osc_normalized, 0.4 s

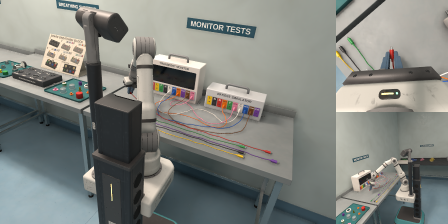R 500 354 907, 23 35 -91, 83 -56 -1, 11. Base. Camera -748 -417 1557, 82 32 -47, 40 -91 7

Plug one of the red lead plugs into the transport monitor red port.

[0.327, -0.108, 0.056, 0.002, -0.001, -0.444, 1.00, 0.000, 0.000, 0.000]
